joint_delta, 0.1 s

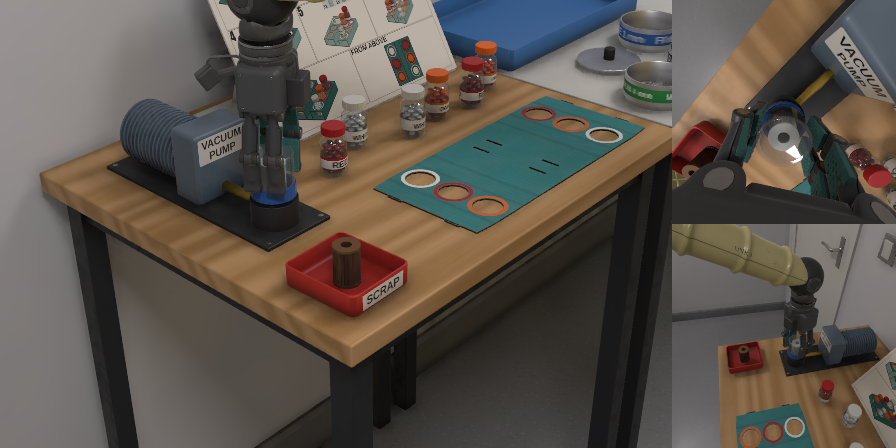R joints 122 -17 4 59 6 -62 161, 935 49 80, 0 0 -100, 54 -84 0, 52. Torso joints 582. Camera -9 778 697, 65 -57 -51, -67 -74 -3

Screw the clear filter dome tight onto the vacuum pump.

R502491485502520499588490
